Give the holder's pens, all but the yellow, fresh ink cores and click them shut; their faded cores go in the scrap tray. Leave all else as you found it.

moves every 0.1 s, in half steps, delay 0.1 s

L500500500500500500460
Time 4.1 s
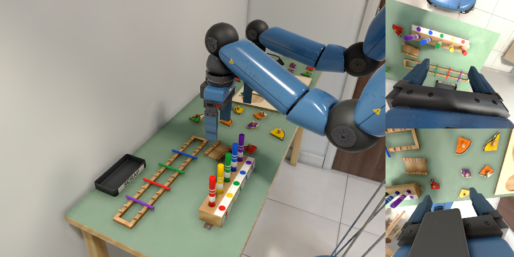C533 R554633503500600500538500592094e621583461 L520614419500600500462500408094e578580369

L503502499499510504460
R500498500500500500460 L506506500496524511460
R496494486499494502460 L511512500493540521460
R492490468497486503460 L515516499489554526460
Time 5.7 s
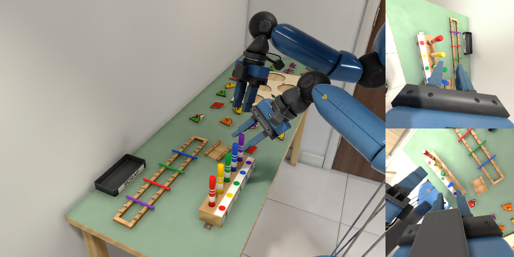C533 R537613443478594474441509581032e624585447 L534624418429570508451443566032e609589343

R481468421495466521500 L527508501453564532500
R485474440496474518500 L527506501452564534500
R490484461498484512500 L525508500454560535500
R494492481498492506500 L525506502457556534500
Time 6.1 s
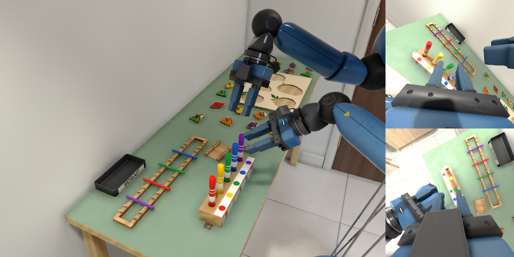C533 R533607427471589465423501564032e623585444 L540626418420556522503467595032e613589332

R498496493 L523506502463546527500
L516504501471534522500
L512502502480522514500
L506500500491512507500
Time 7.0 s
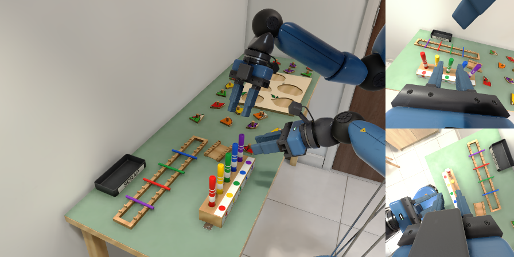C533 R533606425471588464422500563032e623585443 L545627419419547535540500592032e615587323

B502507485
B503514469
B505520455
B507525444
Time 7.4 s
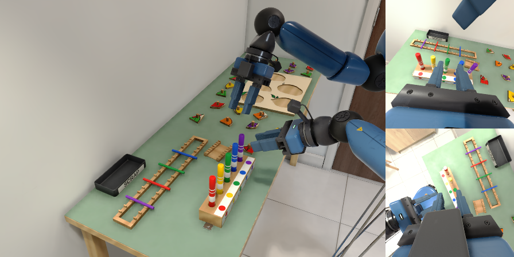C533 R534606430469588465426500568032e624585442 L545627423421547540546500589032e610587322

B508529436
B509531431
B509531430
B509530431
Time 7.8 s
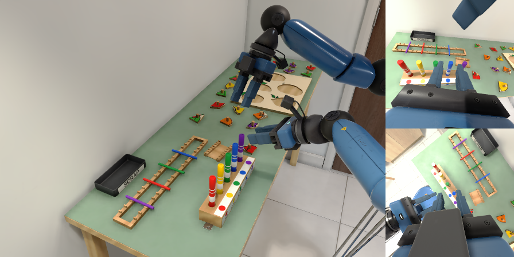C533 R535606441463589472441500581032e627585436 L545627432431547555562500578032e591587320

B507527437
B506523445
B505518457
B504513471
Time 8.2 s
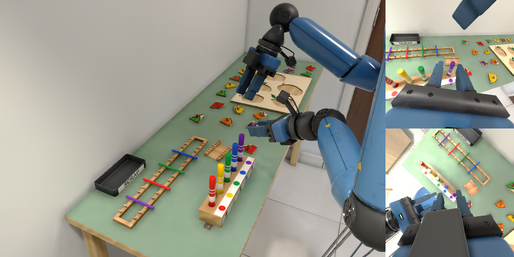C533 R540606451458589480457500590032e629585429 L548627441442547567576500566032e572587323

B501506486
hold
hold
hold
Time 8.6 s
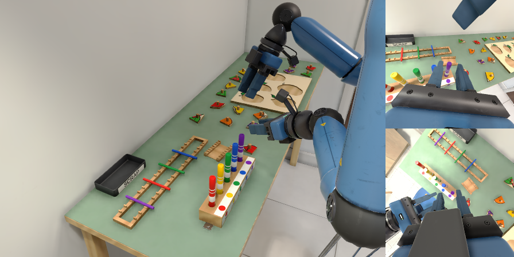C533 R541606454457589481460500592032e630585427 L549627443445547569578500563032e566587325

hold
hold
hold
hold
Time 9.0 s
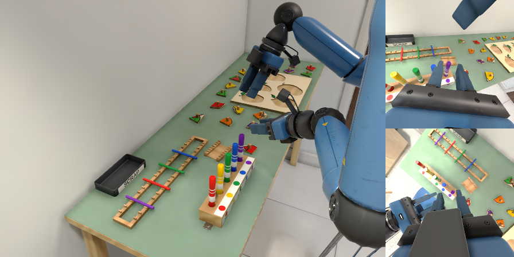C533 R542606454457588481460500592032e630585427 L549627443445547569578500563032e567587325

hold
hold
R502500501 L502500501
R500510500e500510500 L500510500e500510500
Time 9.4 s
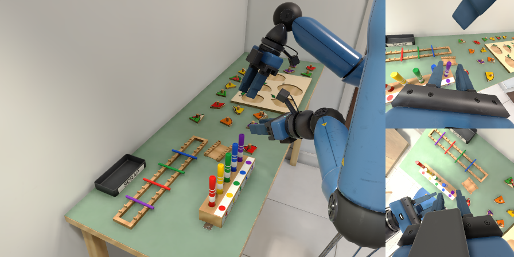C533 R541606454457588481460500592032e630585427 L549627443445547569578500563032e566587324

R498526499e500526500 L500524500e500526500
R498538499e500538500 L498538499e500538500
R500548500e503542499 L500548500e500542500
R502550501e503542497 L500552500e499542502
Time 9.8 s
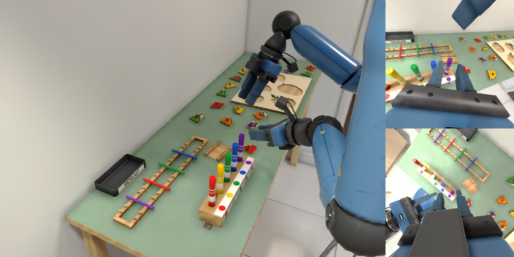C533 R541613453457589481460500592032e630590427 L549634443445547569578500563032e567592325

R502544501e503542499 L500544500e500540500
R500538500e500540500 L500538500e500540500
R501538498e500540500 L501538498e500540500
R501540498e500540500 L500540500e500540500
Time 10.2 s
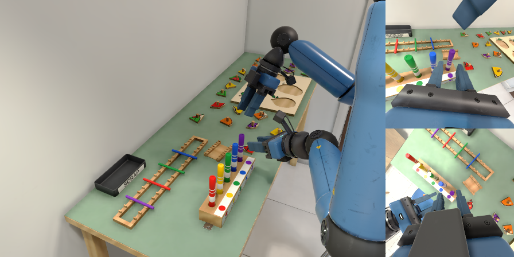C533 R541623454457588481460500592032e630599427 L549644443445547569578500563032e567601325

R500540500e500540500 L500540500e500540500
R500538500e500540500 L500538500e500540500
R500532500e497540501 L500532500e501540498
R500522500e495534502 L500522500e499536497
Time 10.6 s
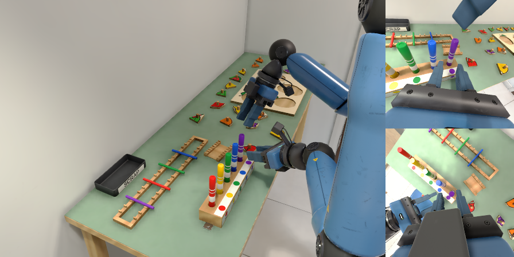C533 R541632453457589481460500592032e630608427 L549652443445547569578500563032e567610325

hold
hold
hold
hold
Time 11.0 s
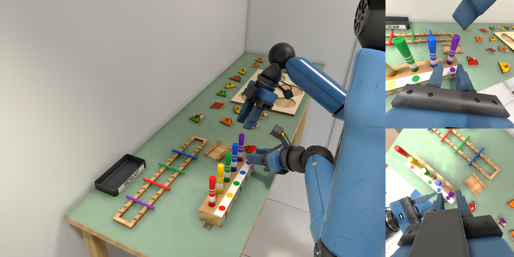C533 R541633454457588481460500592032e630613427 L549654443445547569578500563032e567614324

hold
R501518503 L494512511506498506500
R502536505 L486524521513498511500
R503548503 L482534528516500514500
R502554501 L478538533518500515500
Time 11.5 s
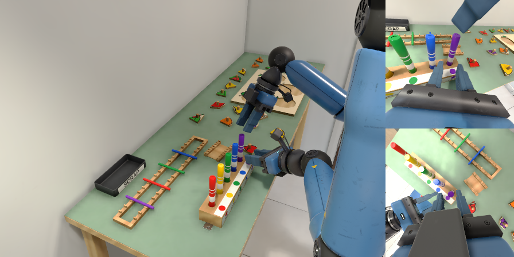C533 R542637454457589481460500592032e631613427 L548657445442541570577500563032e567615327

R502558501 L477528534514500509500
R502556501 L476514534507500505500
R500546500 L475506529
R500534500 L479502524
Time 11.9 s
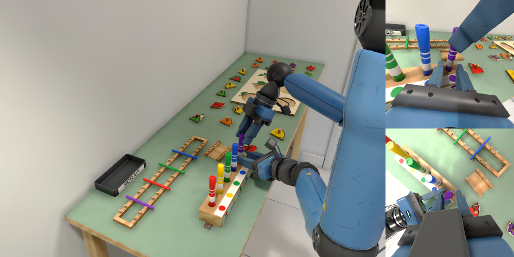C533 R542649454457589481460500592032e634614425 L542663452439529574577500563032e569616335

R500518500 L488498515
hold
hold
hold
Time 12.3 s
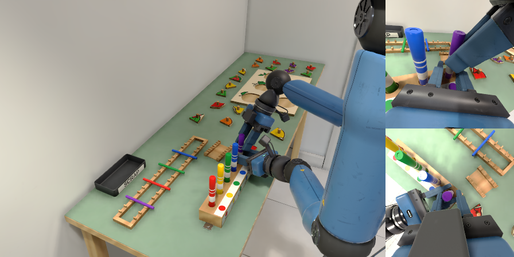C533 R542654454457588481460500592032e635614425 L539663456439529574577500563032e570616338

R500500500500498500468 L500500500500500500468
hold
R500500500500500500500
hold
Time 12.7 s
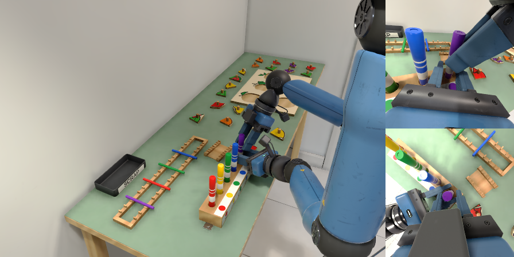C533 R542654454458588481460500591032e635614425 L539663456439529574577500563032e570616338

hold
hold
hold
hold
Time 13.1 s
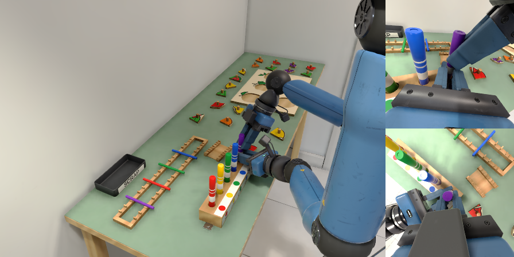C533 R542654454458589481460500592017e635614425 L539663456439529574577500563016e570616338

R500498500
R500490500
R500482500
R499470497
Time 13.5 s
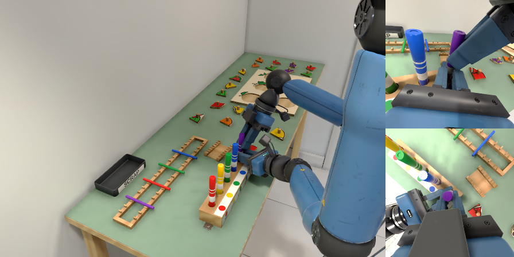C533 R542654454458589481460500592017e635614425 L539662456439529574577500563016e570616338

R498458499
R498450499
R502458501
R502464501
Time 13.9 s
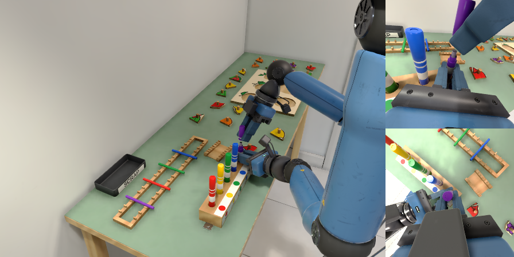C533 R542645454457588481460500592017e633614426 L539663456439529574577500563016e570616338

R501472498
R500484500
hold
hold
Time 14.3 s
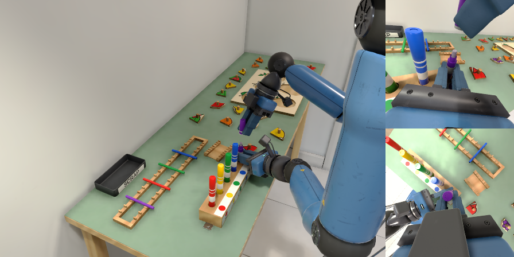C533 R542640454458589481460500592017e632613426 L539663456439529574577500563016e570616338

hold
R507500522 L500500500500500500511
R514504545
R519510560
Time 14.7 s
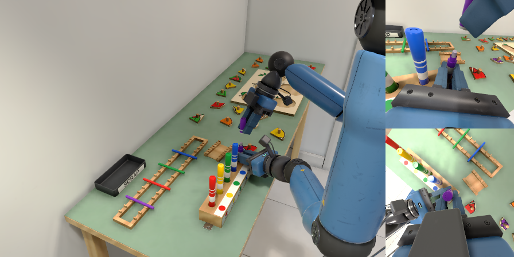C533 R543640458457588481460500592017e632613427 L539663456439529574577500563016e570616338

R521514562
R517512555
R514508539 L501494498502500501500
R508506520 L503470499514502509500
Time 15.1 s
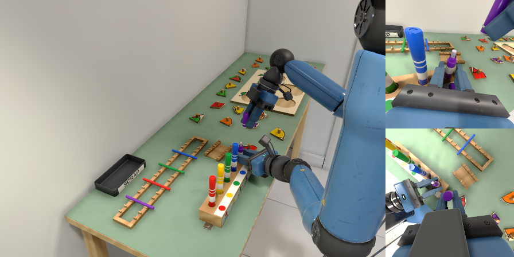C533 R547643470457588481460501591017e631612432 L539663456439529574577500563027e570616338

L503444497523500519500
L501436496526500522500
R501498498 L501440496525500519479
L503464499515500512500
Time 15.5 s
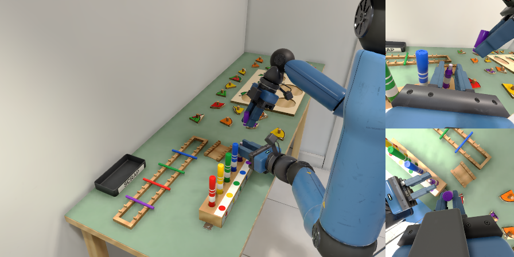C533 R547643471458589481460500592017e631612433 L540652455437509577578500563027e570616336

L502488501
hold
hold
hold
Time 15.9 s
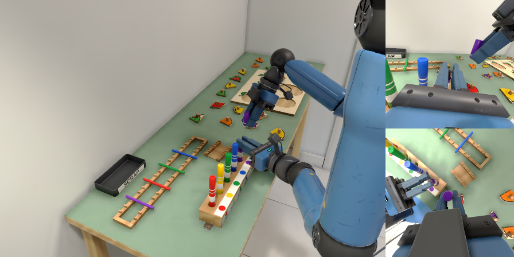C533 R547643471458589481460500592017e631612432 L540649455437504578578500563008e570616336

L500496500
L500476500
L500452500500500500497
L500428500
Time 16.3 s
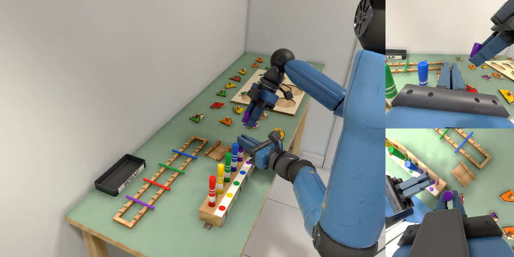C533 R547643471458589481460500592017e631612432 L540645455437504578578500563007e570616335

L501414498
L501404498
L494410500502498501500
L463440498505484491500
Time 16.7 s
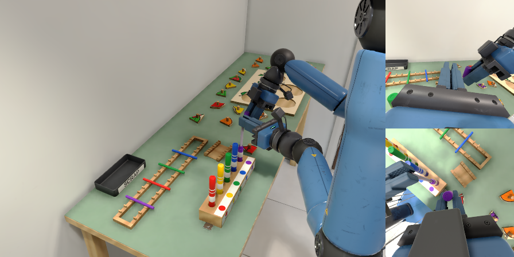C533 R547643471457588481460500592017e631612432 L540626455437504578578500563007e569616331

L426474493508470482500
L398504488509458474500
L383526483509452467500
L380538479509450463500
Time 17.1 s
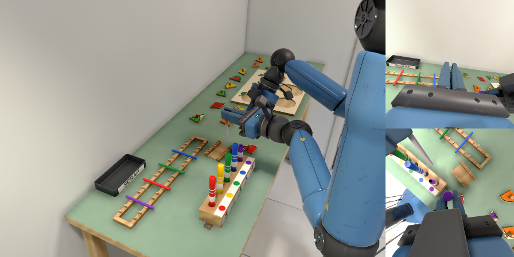C533 R547643471457589481460500592017e631612432 L522622453421511560559485579007e570616336

L381544476507448460500
L384548474507450460500
L386550475509450461500
L388550476512452460500
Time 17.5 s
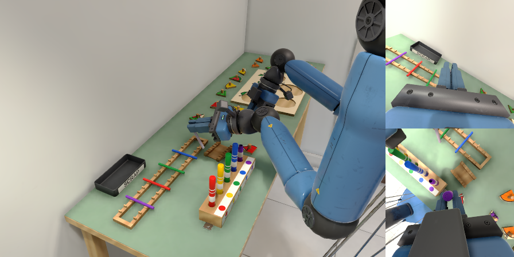C533 R547643471457589481460500592017e631612432 L496632448411533530519467593007e569616351

L388550474513454458500
L391550473513454456500
L393548473516456455500
L397548475518458453500
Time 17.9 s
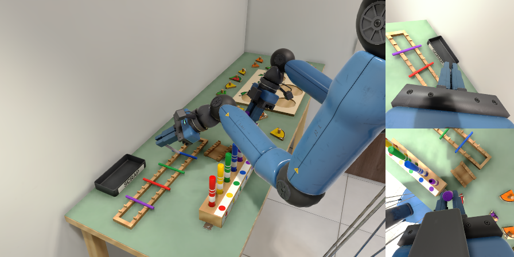C533 R547643471457589481460500592017e631612432 L472643442419559505475459588007e559613367

L399548473521460452500
L400546472525464452500
L404546473531466454500
L416544475533468459500
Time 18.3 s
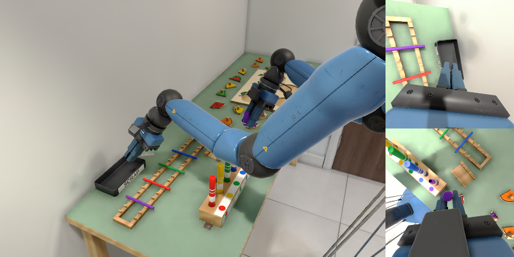C533 R547643471457588481460500592017e631612432 L450653436445584498437461567007e540604379

L432540476533472465500
L455536482529480478500
L474530489521486488500
L489518494510494495500
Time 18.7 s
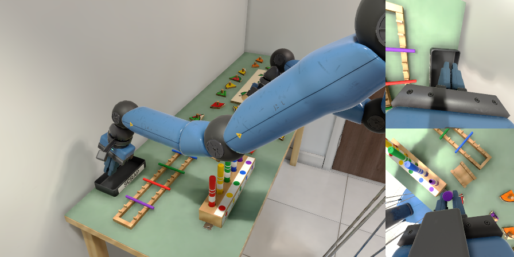C533 R547644471458589481460500592017e631612432 L436663432465593510418464545007e522594380

L498504499503498499500
hold
hold
L495516507500508500500
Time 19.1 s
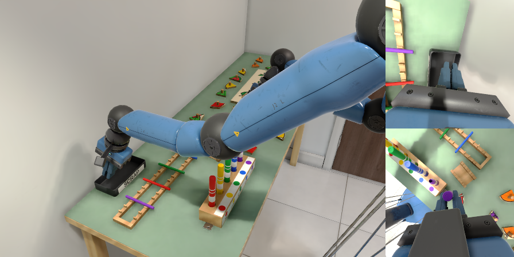C533 R547643471458589481460500592017e631612432 L435664431466593512417464542007e520593380

L490532511500516500500
L492538510
L499540504500504500511
L500524500
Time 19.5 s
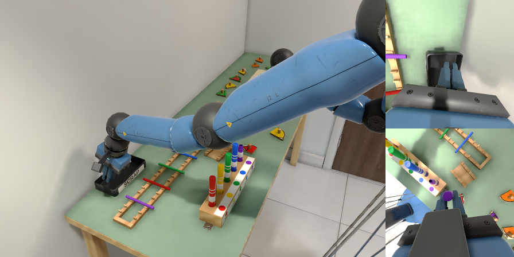C533 R547643471458589481460500592017e631612432 L434671433467593514420464548007e516588382

L501506498
hold
hold
hold
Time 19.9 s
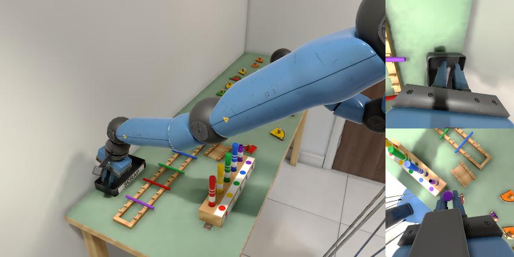C533 R547643471458589481460500592017e631612432 L434673433467593514420464548018e514586384

L499496502
L499478502
L501456498500498500508
L509442493502490494500
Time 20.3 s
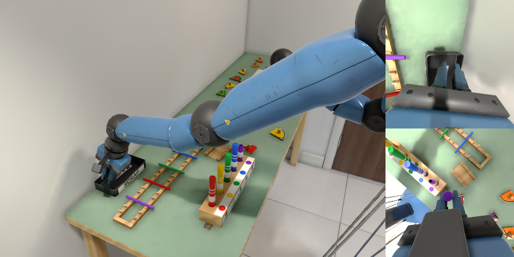C533 R547644471458589481460500592017e631612432 L434670433467593514420464548018e515587383

L520442486504476489500
L537466473508454484500
L554490461510434478500
L564502455511424474500
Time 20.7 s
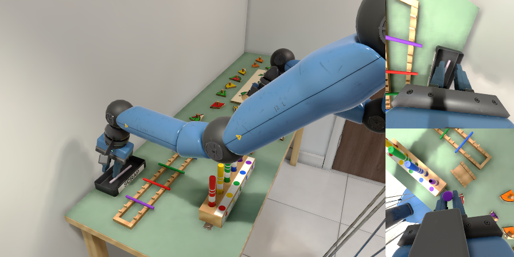C533 R547643471458589481460500592017e631612432 L440660429473596511408471525026e521594379

L568504452510420476500
L570506450508418477500
L572504451507418479500
L572506451505420480500
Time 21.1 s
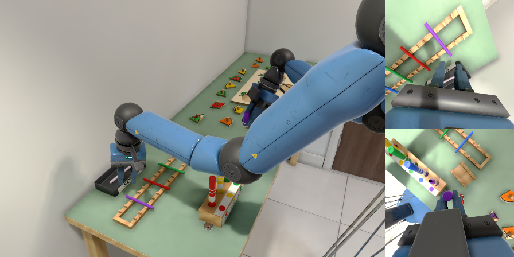C533 R547643471458589481460500592017e631612432 L455661419485599505407488465026e529602372

L570508450504422482500
L562508456503428486500
L554512461500440489500
L539520473499458491500
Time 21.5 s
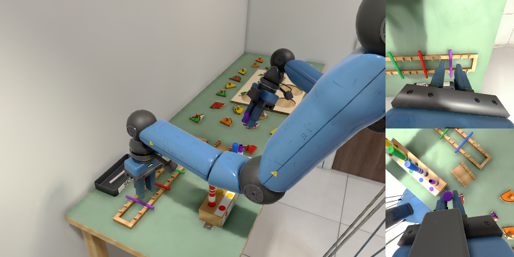C533 R547643471458589481460500592017e631612432 L469662409494600503439498420026e539609365

L522524484499476496500
L509520493501490498500
L503512499
hold
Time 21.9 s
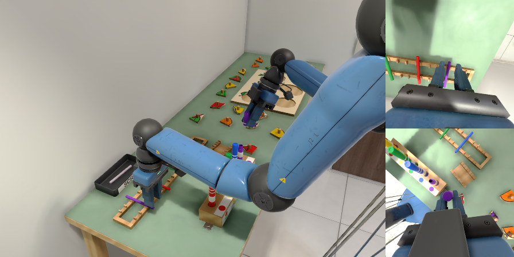C533 R547643471458589481460500592017e631612432 L474667406497600502453500412026e543611362

hold
hold
L503518499500496500500
L506536500500494500500
L504540499500496500500
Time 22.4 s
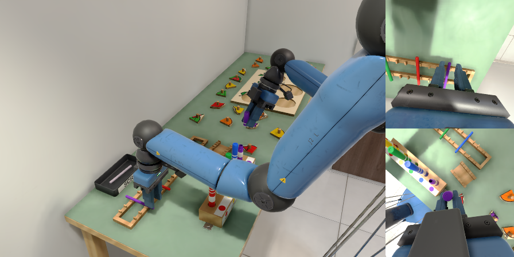C533 R547643471458589481460500592017e631612432 L474668406497600502454500411026e544611362

L503534499500498500481
L501520498
L500506500
hold
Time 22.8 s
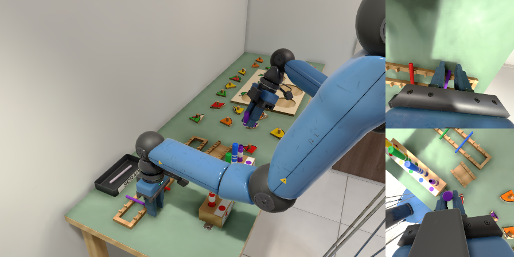C533 R547643471458589481460500592017e631612432 L475676406497600502456500410025e544611362

hold
hold
L500496500
L500476500500500500497
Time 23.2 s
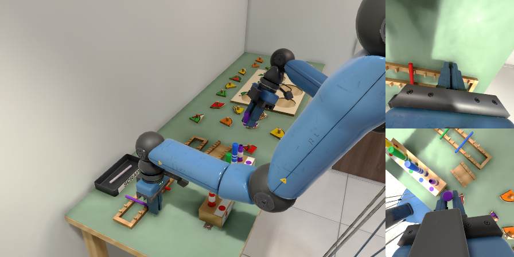C533 R547643471458589481460500592017e631612432 L475676406497600502456500410007e544611362

L504452501497504501500
L512442513491524514500
L524444528483548526500
L536450538477564534500
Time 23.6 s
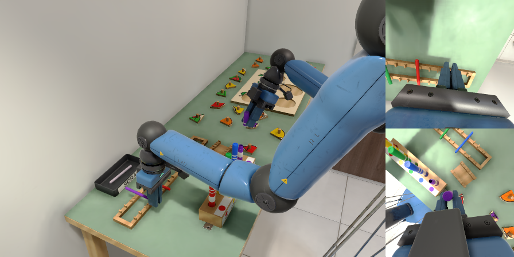C533 R547643471458589481460500592017e631612432 L476667407493600499449496414007e546612362

L541454540476570538500
L543458540474572540500
L542460542474572540500
L544460543474572540500
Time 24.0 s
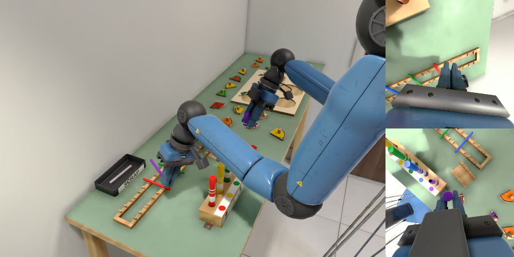C533 R547643471458589481460500592017e631612432 L484657416463593493420464453007e557614360

L547458542471570541500
L549458542470570543500
L550458545470568543500
L553458544468566542500
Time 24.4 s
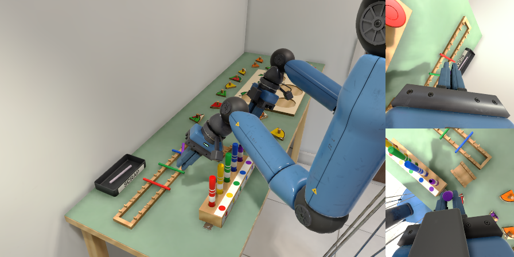C533 R547643471458589481460500592017e631612432 L494648425434575502425434509007e567616352

L553458544468566544500
L554456544466564548500
L557456543466562550500
L559456544465560551500
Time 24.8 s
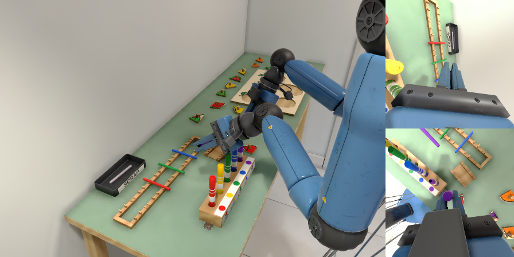C533 R547643471458589481460500592017e631612432 L506638435418553523466424556007e571617344

L561458543466558554500
L564458541466556556500
L567458540467552558500
L568462541468548563500
